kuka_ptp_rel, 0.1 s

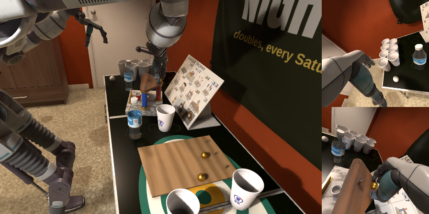R joints 126 13 -128 104 50 -25 65, 640 166 177, 1 1 -100, 55 83 2, 33, tips 21 31 153, 33 85 155, 9 85 154. L joints -15 31 62 143 48 -90 22, 314 581 284, 2 2 -100, -87 -50 -3, 119, tips 21 14 152, 30 -130 154, 6 -130 154. Torso joints 477. Base. Camera 333 -846 624, 26 81 -52, 96 -28 5

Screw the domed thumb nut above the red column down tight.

R: GRIP(33.0)
R: SET_index({index_x -0.1, index_y -1.9, index_z 0.3})
R: SET_middle({middle_x 0.0, middle_y -1.1, middle_z 0.0})
